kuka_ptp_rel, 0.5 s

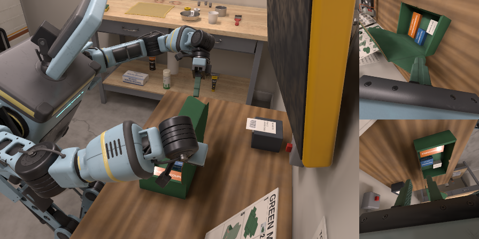R joints 138 27 -83 46 124 -98 -60, 644 -184 244, -5 57 -82, -100 0 6, 32. L joints 128 49 -75 84 124 -79 45, 583 198 210, 8 -70 -71, -9 71 -70, 0. Torso joints 337. Base. Camera 774 -745 803, -21 77 -60, 96 28 3

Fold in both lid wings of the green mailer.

R: PTP_REL {A1 -0.03, A2 0.02, A3 -0.01, A4 0.22, A5 -0.01, A6 0.11, A7 0.15}
L: PTP_REL {A1 -1.30, A2 -9.96, A3 -1.69, A4 -19.96, A5 2.20, A6 -7.11, A7 -16.24}
